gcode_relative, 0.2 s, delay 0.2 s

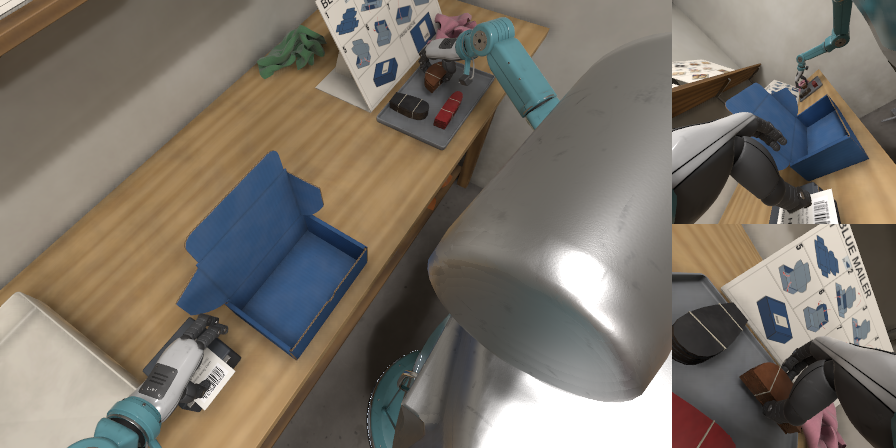R 478 -652 897, 12 -27 -96, 99 -5 14, 42, tips 15 18 124, 21 75 125, 4 76 125. L 416 224 1007, 12 -32 -94, -31 88 -35, 73, tips 15 -3 124, 21 -91 125, 4 -91 125. Base. Camera 145 181 1628, 34 -36 -87, -81 -58 -8

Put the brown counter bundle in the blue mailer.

T1 G91 G1 X-4.6 Y26.1 Z31.2 A0.0 B0.0 C0.5 S27.8
T2 G91 G1 X0.0 Y0.0 Z0.0 A0.0 B0.0 C0.0 S72.7
